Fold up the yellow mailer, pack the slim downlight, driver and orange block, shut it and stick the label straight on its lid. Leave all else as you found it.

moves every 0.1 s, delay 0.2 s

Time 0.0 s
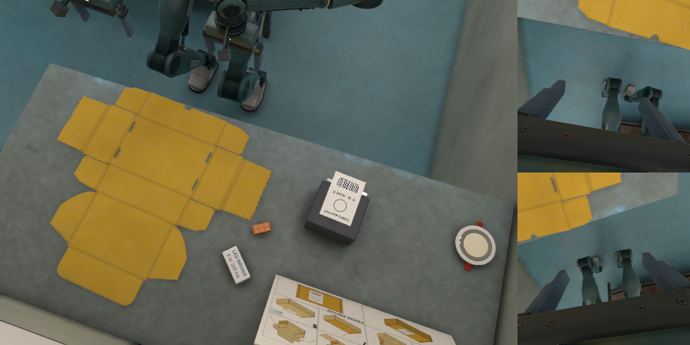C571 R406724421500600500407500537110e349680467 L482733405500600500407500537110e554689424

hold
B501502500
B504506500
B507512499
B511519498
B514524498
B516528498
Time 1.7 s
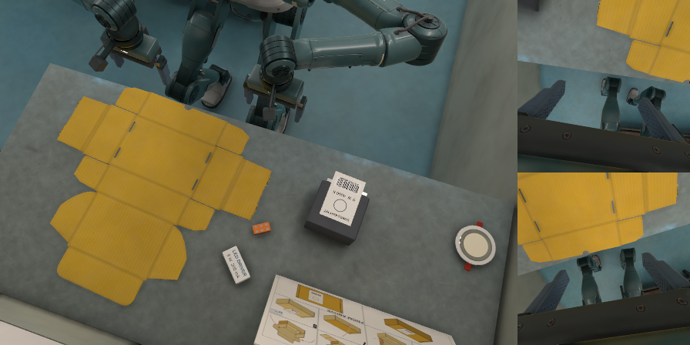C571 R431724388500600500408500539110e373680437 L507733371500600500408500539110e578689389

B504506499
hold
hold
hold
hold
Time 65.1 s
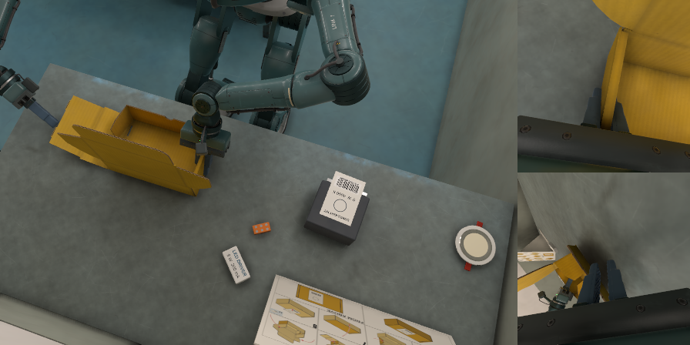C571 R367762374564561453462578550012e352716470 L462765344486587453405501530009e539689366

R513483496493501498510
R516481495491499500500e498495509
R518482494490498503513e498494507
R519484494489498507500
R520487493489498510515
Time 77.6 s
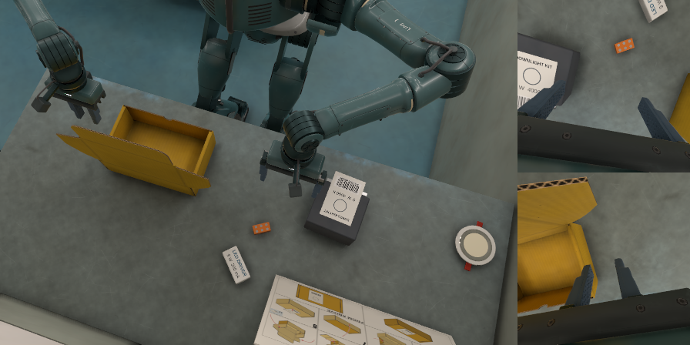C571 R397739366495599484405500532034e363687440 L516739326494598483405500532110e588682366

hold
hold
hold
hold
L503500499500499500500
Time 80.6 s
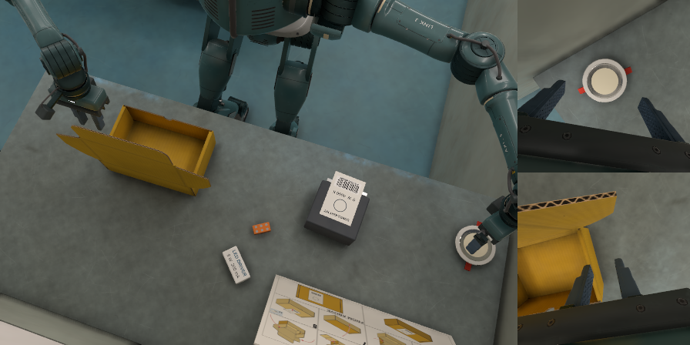C571 R399739364495598483405500532034e364687437 L628747300509598485414500449110e609696382

L499517499
L499534498
L500542497
L500538497
L500529498
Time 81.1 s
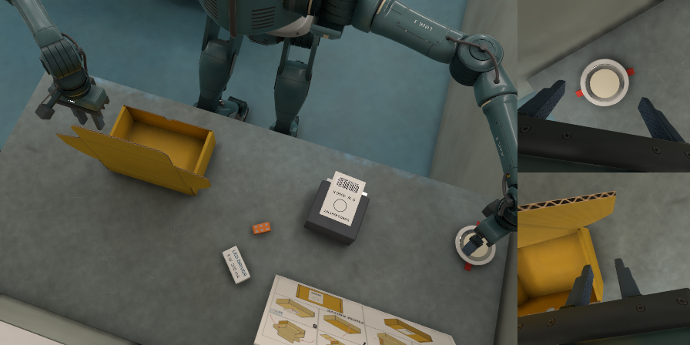C571 R399739364495598483405500532034e364688437 L627754299509599485414500449110e609697381

L500518499
L500508499
hold
L500500500
L500500500500500500494
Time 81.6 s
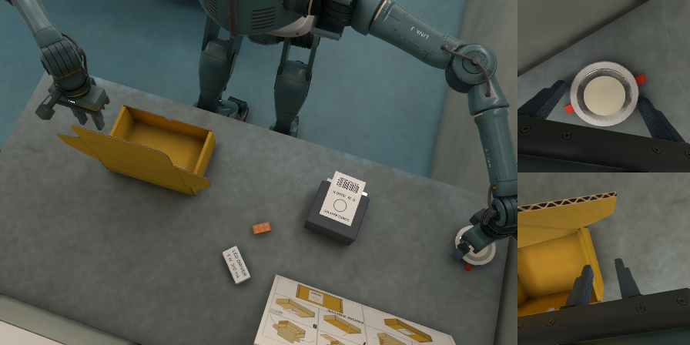C571 R399739364495598483405500532034e364688437 L627768298509599485414500449110e607700379

hold
L500500500500500500494
L500500500500500500494
L500500500500500500494
L500500500500500500494
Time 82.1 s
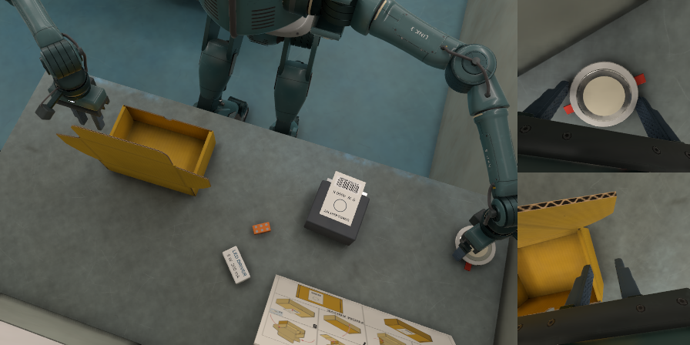C571 R399739364495598483405500532034e364688437 L627768298508599485414500449101e607700379

L500500500500500500494
hold
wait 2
R497502521503499499500 L493480503
R493503543506499498500 L483461506
R491503553507500498500 L468462511499501500500
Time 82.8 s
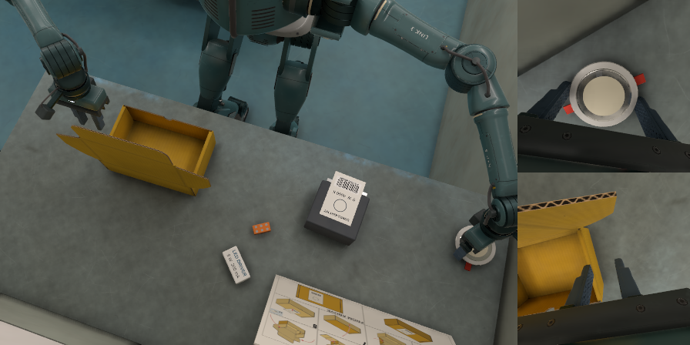C571 R399739365495599484405500531034e364688437 L627767298509599486414500449095e607700379

R492504551508501498500 L456477515500502500500
R493505551508500497500 L450487516501503500500
R493504548507500497500 L448488517501503500500
R495503531505500499500 L447488518500503501500
L448489518500503501500
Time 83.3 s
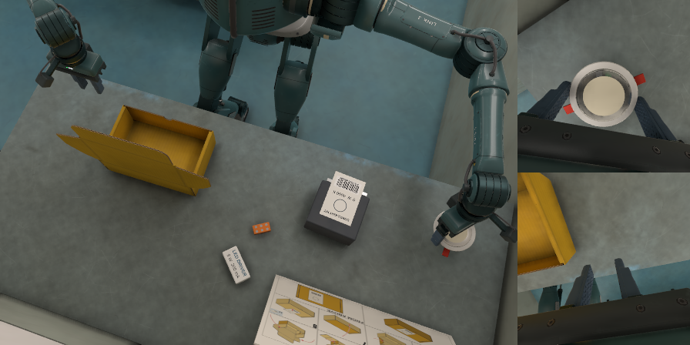C571 R395741392500600497405501531034e359693457 L607752305509598485412501452095e613699388

L448490517
L448489517501502501500e496493495
R500500500 L447489518501503501500e495491492
L448489518500503501500e493489490
L448489518500503500500
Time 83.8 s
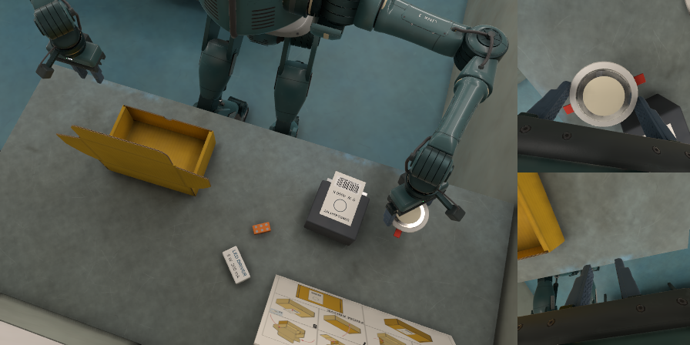C571 R394742397500600500405500531034e359695463 L579746315508598484410500456095e613699389

L448488517500503500500
L448489517501503501500
L448489518501503501500
L448490518
L448492516500503500500e474479477
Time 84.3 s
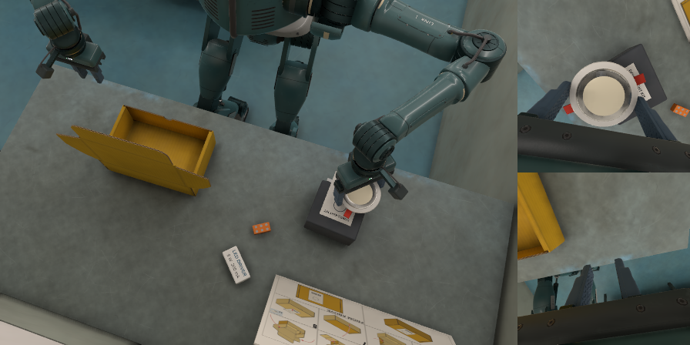C571 R394742397500600500405500531034e359695462 L551740325507598484408500460095e607692381

L447496515500503501500e470478477
L446500514500503501500
L446503513500503501500
L446503512500503501500
L446504513
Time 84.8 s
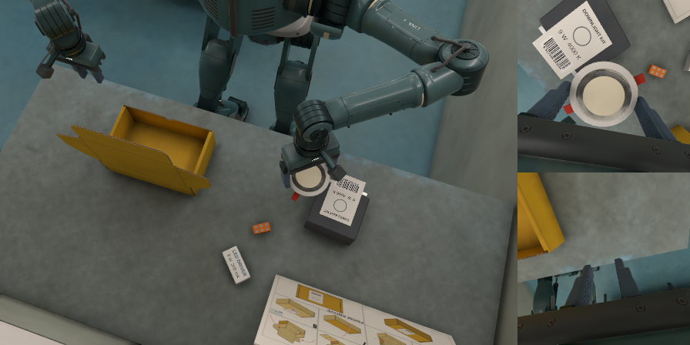C571 R394742397500600500405500531034e359695462 L522738333507598484406500465095e592682368

L447504513500502500500e452488481
L447504512500503500500e449490484
L447504512500503500500e450493487
L446504513500503501500e449497490
L446503512500503501500e449498494
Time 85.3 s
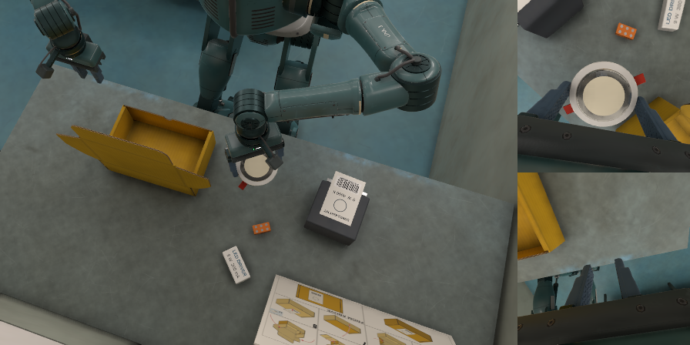C571 R394742397500600500405500531034e359695462 L494740340506598484405501469095e567676356

L446504512500503501500
L446503513499503500500
L447504513499503500500
L447504512
L447504512500502501500
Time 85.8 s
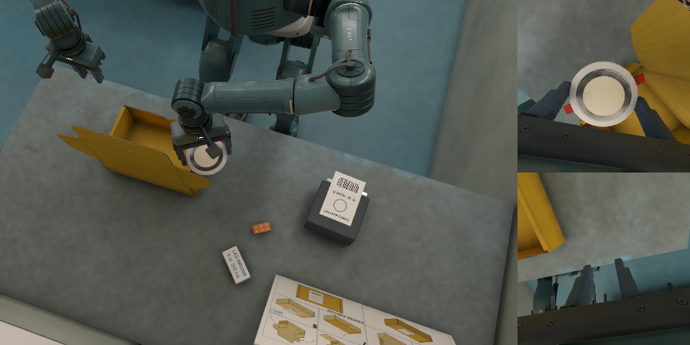C571 R394742397500600500405500531034e359695462 L464742347505598483403501474095e539675353

L450503511500503501500
L469502507
L490500502
hold
hold
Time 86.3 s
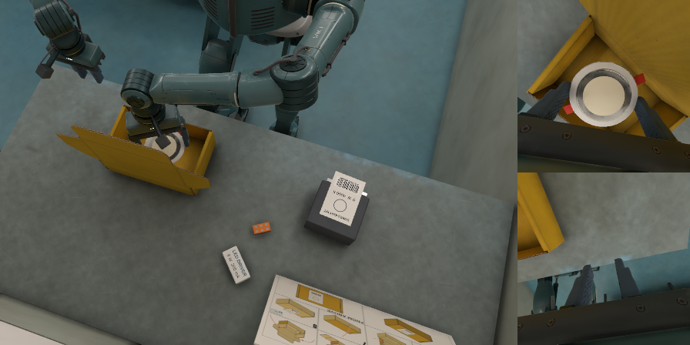C571 R394742397500600500405500531034e359695462 L441744352504599483403500478095e514680358

hold
hold
L501517500
L501535500e496513497
L501543501
L500540501
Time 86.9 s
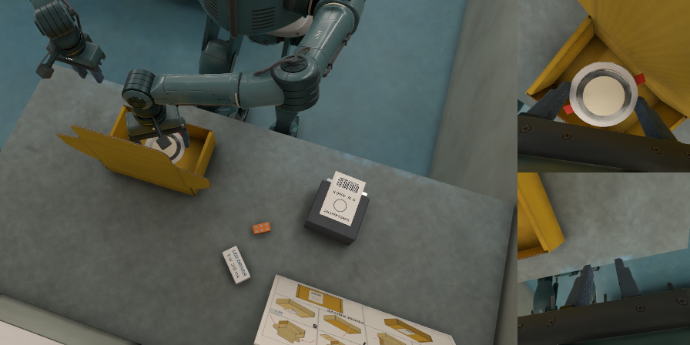C571 R394742397500600500405500531034e359695462 L442747352504598483403500478095e514681358

L500532501
L501523500500500500512
L501512501
hold
hold
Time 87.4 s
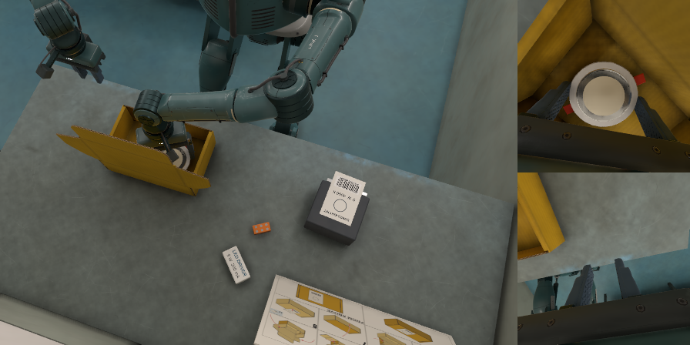C571 R394742397500600500405500531034e359695462 L442766352504599483403500478099e512690356

hold
hold
L500477499
L499453499
L500443500
L502446500
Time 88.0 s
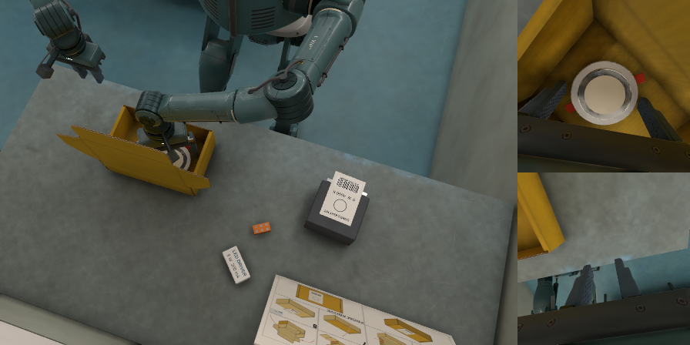C571 R394742397500600500405500531034e359695462 L442763352504599484403500478107e512688356

L514453497
L528462496499499499494
L542476494499499498500
L550488492499498498494e546486494
L554494491499498498500e548489496
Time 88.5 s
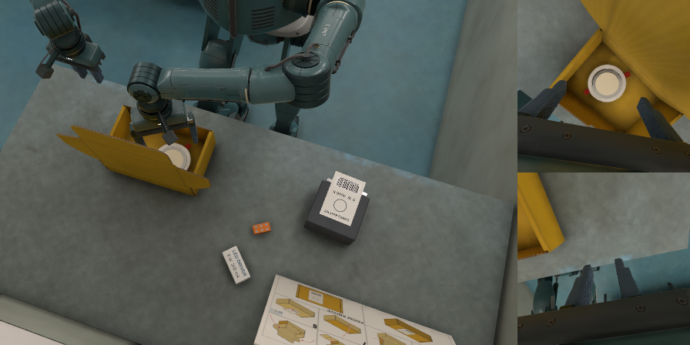C571 R394742397500600500405500531034e359695462 L448737351504598483403500477102e521675357

L554495489498498498494
L551495482499498498500
L545495473500497500494
L532495462503496504500
L518495454505494508494
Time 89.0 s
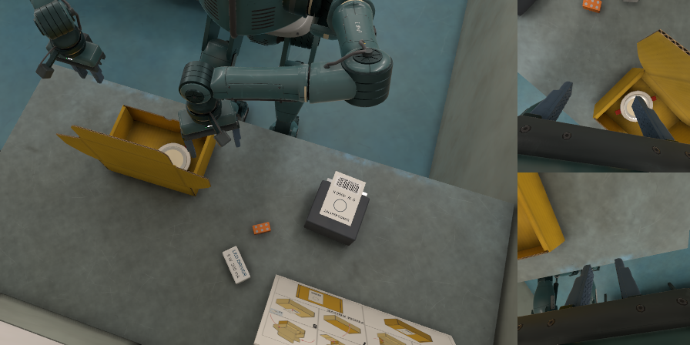C571 R394742397500600500405500531034e359695462 L476732345507598480403502474090e547670355

L507498449506494510500
L500501447506494510494e501515494
L498507446504495506500e489512494
L498513447501495502494
L498521449498496496500
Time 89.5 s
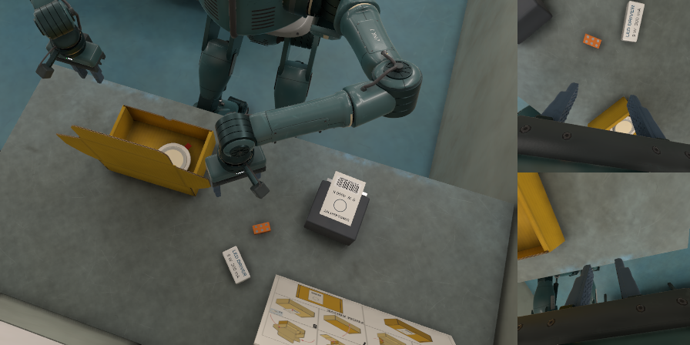C571 R394742397500600500405500531034e359695462 L485730321495599489407491464072e558678353

L498526451496497492500
L498530454495498490500
L498530458495498491500
L498520474496498494500
hold
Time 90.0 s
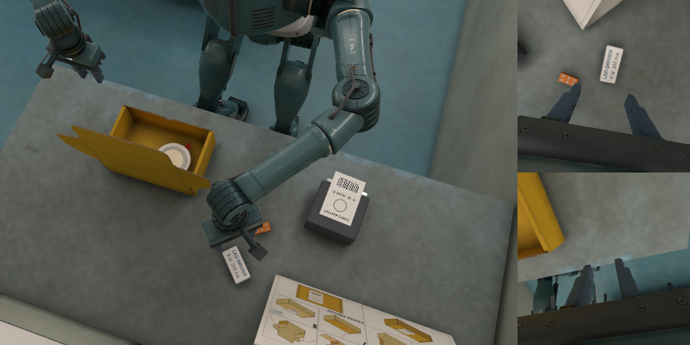C571 R394742397500600500405500531034e359695462 L484741294502599487409497458066e540686350

hold
hold
hold
hold
hold
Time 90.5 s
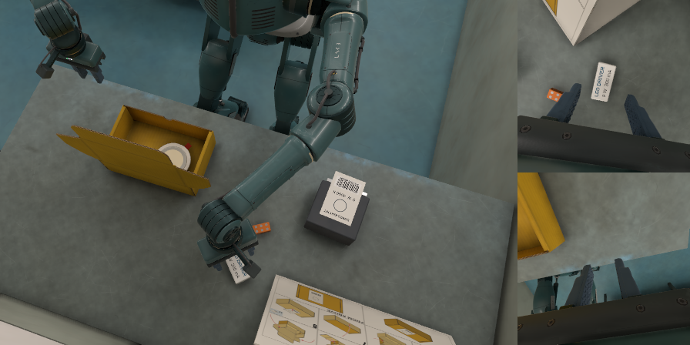C571 R394742397500600500405500531034e359695462 L484746287508598484410500457066e532690350

L499500500
hold
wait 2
L500517500
L500534499
L500543499
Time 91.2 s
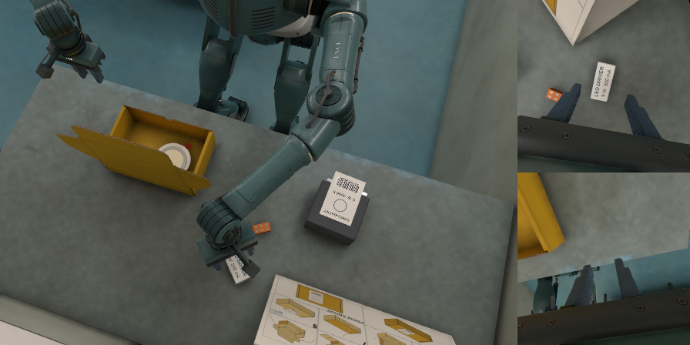C571 R394742397500600500405500531034e359695462 L484747287507598484410500457066e532690350

L500539499
L500529500
L500518499
L500508499
L500503500
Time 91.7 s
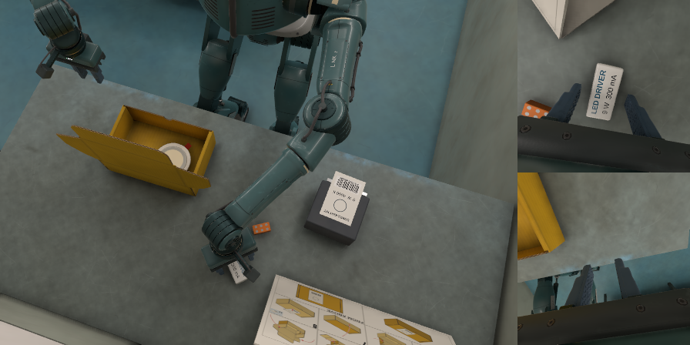C571 R394742397500600500405500531034e359695462 L484765287508598484410500457066e532700349

hold
L500500500500500500494
hold
L500500500500500500494
L500500500500500500494
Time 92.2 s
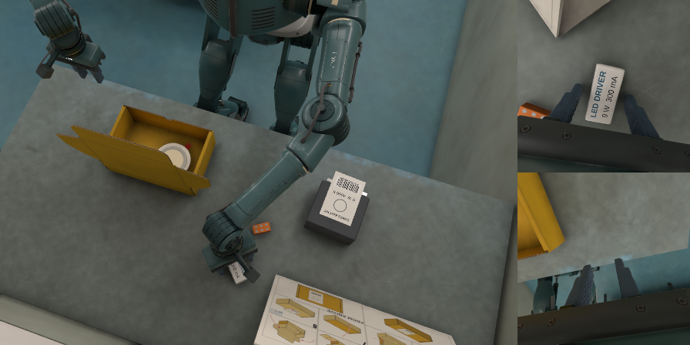C571 R394742397500600500405500531034e359695462 L484767287508598484410500457060e531701349

L500500500500500500494
L500499500500500500494
L500499500500500500494
L500500500500500500494
L500500500500500500494
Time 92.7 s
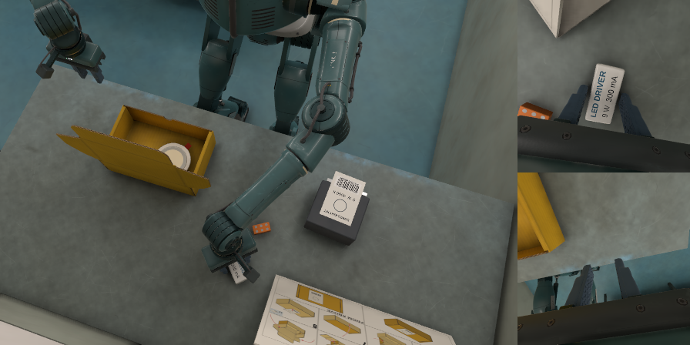C571 R394742397500600500405500531034e359695462 L484767287508598484410500457045e531701349

L500500500500500500494
L500500500500500500494
hold
hold
L500500500500500500494
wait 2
L504481503
L508464509
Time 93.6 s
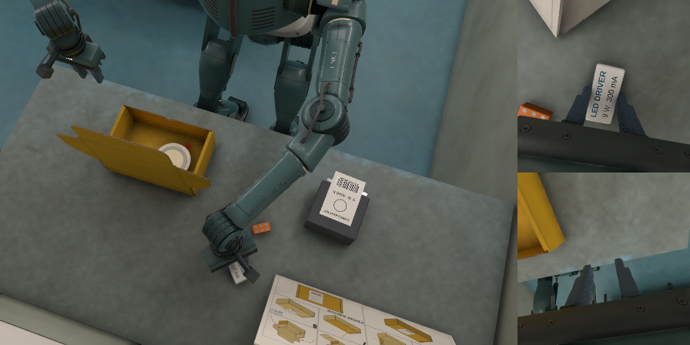C571 R394742397500600500405500531034e359695462 L484767287508598484410500457037e531701349

L517463519500500502500
L524474528501500503500e551473502
L528481532501500504500
L529484534501500504500
L530485535501500504500
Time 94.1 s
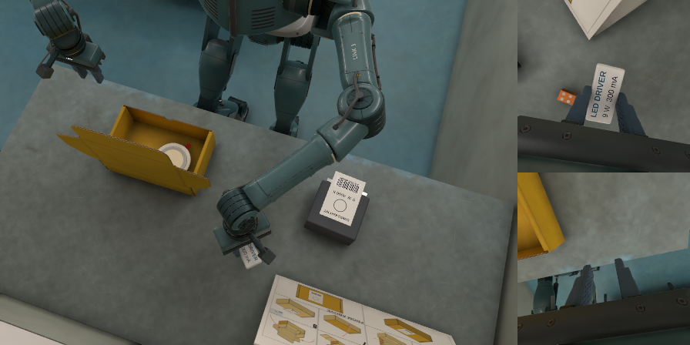C571 R394742397500600500405500531034e359695462 L492752296505599484410497457037e547690349

L530485535501500503500
L530485534500500503500
L530485534500500503500
L530485535501500503500
L528485532501500503500e537498523
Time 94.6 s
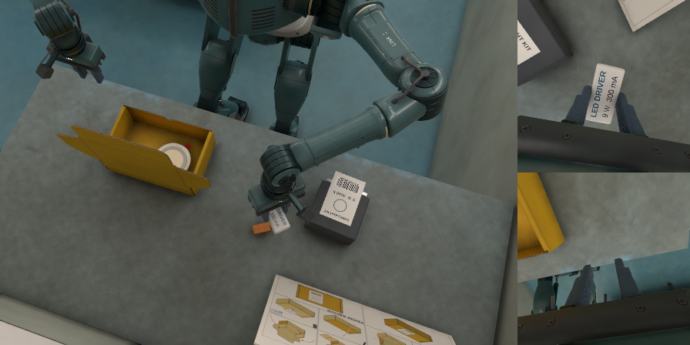C571 R394742397500600500405500531034e359695462 L508744314498598483410491457037e574684356

L517491520
L506497507
hold
hold
hold
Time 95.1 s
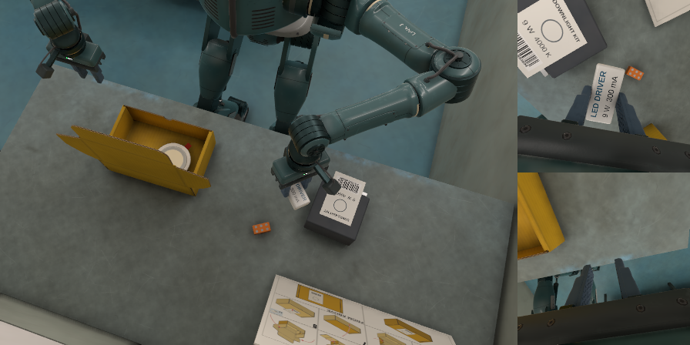C571 R394742397500600500405500531034e359695462 L517739325495598483410488457037e589683365

hold
hold
L501500500
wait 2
L500500500
hold
B499498500
B495493501
B491485502
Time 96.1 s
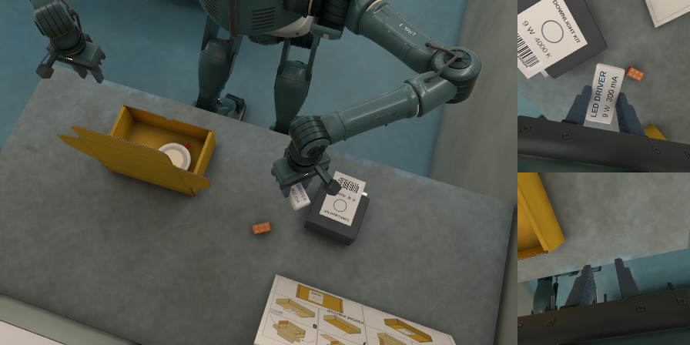C571 R394742397500600500405500531034e359695462 L517739325495598483410488457037e589683365

B487478502
B484472502
B482469503
B481467504
B481468504
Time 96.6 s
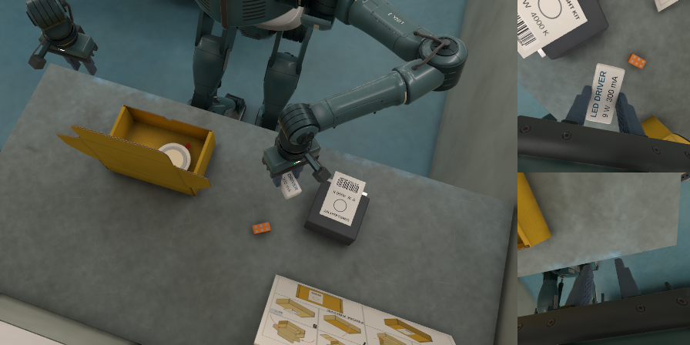C571 R387742404500600500405500531034e352695469 L511739333495599484411488457037e583683373

B482471503
B485476502
B489482502
B494489502
hold
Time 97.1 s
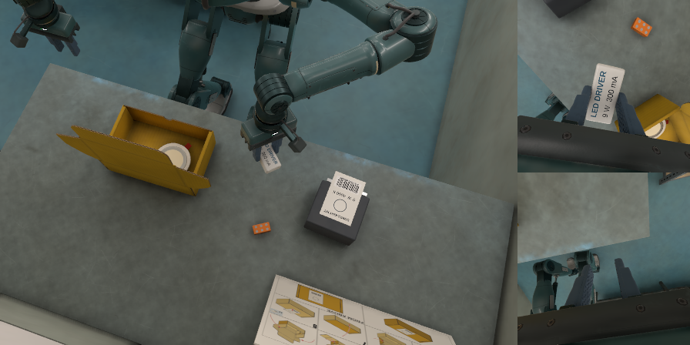C571 R375742417500600500404500529034e340695482 L500739347495598483411488456037e571683388

hold
hold
hold
hold
hold
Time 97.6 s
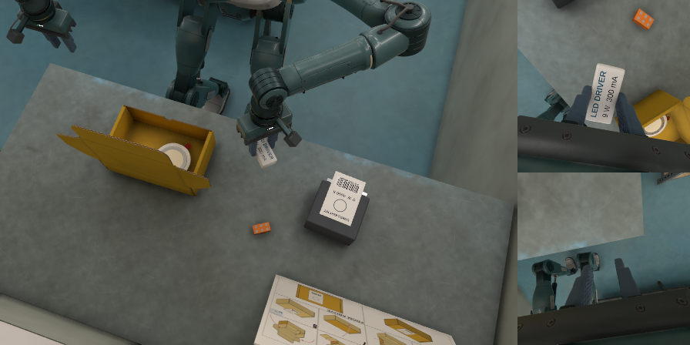C571 R374742419500600500404500529034e337695484 L499739349495598483411488455037e570683391

L478501501500506499500
L455502502499512498500
L445503503499515497500
L446503503499515498500
L448502503499514498500e454494484
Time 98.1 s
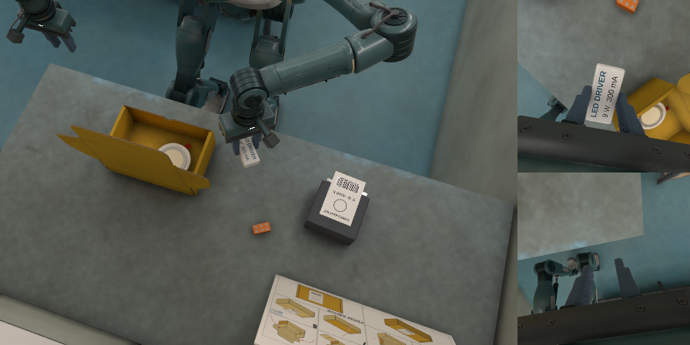C571 R374742419500600500404500529034e337695484 L486740350496599483407490466037e562682386

L447502503499514498500e453495487
L447503503499515498500e452497490
L447503503499515498500
L448502503499514498500
L448502503499514498500
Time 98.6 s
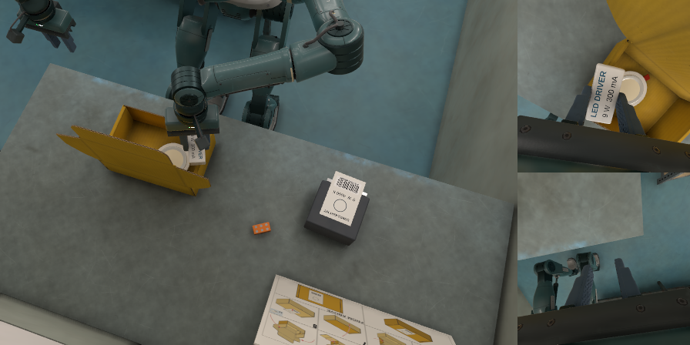C571 R374742419500600500404500529034e337695484 L458742352496599484400494493037e536679378

L447503503499514498500
L447503503499514499500
L447502503498515499500
L451502502498514498500
L470501501499508499500
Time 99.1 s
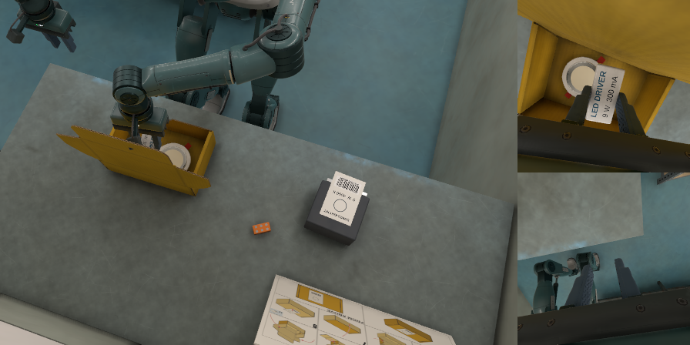C571 R374742419500600500404500529034e337695484 L432743353495599484401498516037e508683377

L490500500
hold
L501500499500500500500
L501500500
L501502500
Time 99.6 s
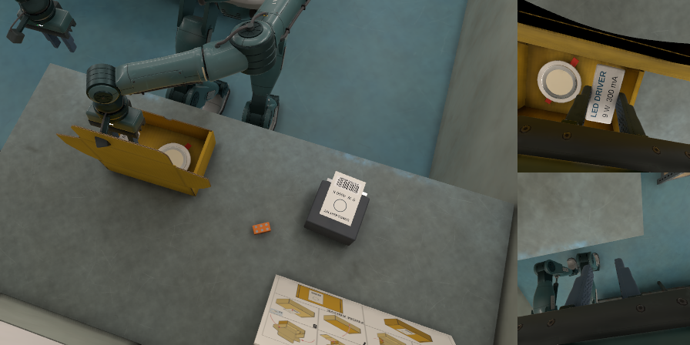C571 R374742419500600500404500529034e337695484 L418744354494598483404500529037e494686381

L500512500
L499525500
L499532501
L500532501
L500530502
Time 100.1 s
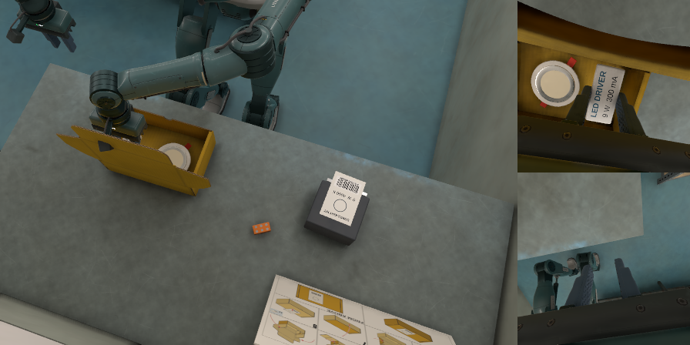C571 R374742419500600500404500529034e337695484 L418751354495598483404500529037e494688380

L499529502
L499522501
L500514500500500500513
L500506500
Le499498501
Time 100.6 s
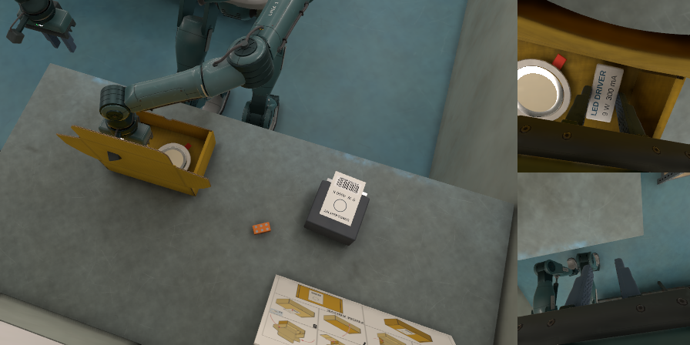C571 R374742419500600500404500529034e337695484 L418765355495598484404500529037e493696380

hold
hold
hold
L500477500
L501453500
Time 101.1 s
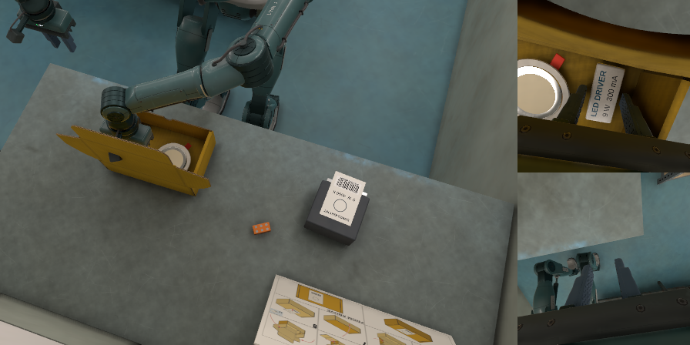C571 R374742419500600500404500529034e337695484 L418766355495599484404500529050e493696380

L505444499
L513450498
L529465494501496500500
L544481491503493500520
L553493489503492500500
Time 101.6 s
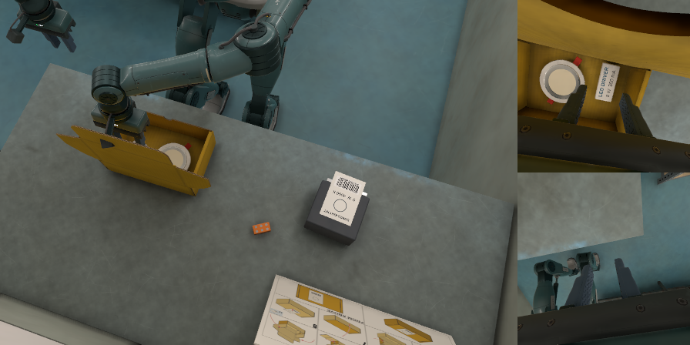C571 R374742419500600500404500529034e337695484 L420745354495598483404500529050e497686380

L554498489503493500500
L555500490503493499500e549495497
L555499490503493499500
L554499490503493500500
L554500489503493500500
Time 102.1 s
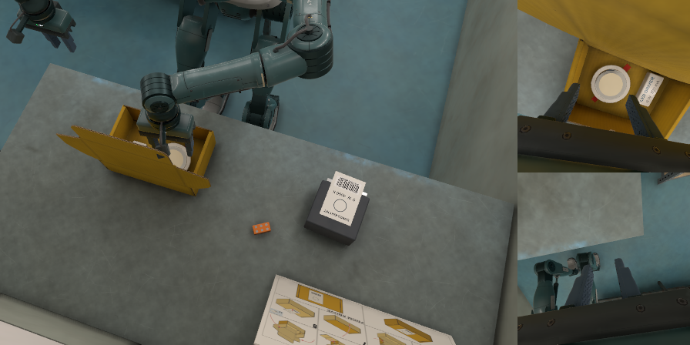C571 R374742419500600500404500529034e337695484 L450740349497599488401499515070e522681376

L555500489503493499500
L555500489503492499500
L554500489503492499500
L553500487503493499500e534503512
L545503477503493499500e521503508
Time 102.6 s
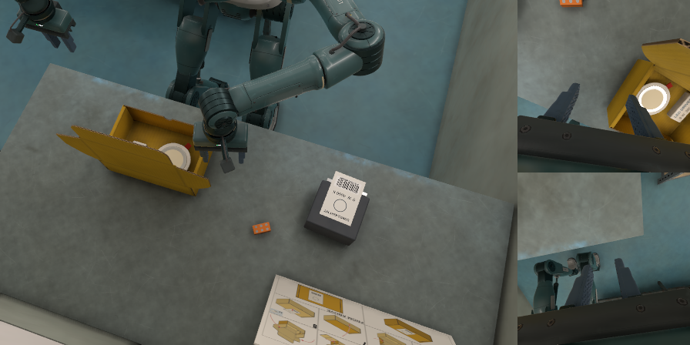C571 R374742419500600500404500529034e337695484 L480740343498600492400498501070e547683379

L536507465503492500500
L521511455502492500500
L509513450502493499500
L501512451502494499500
L500512455501494499500
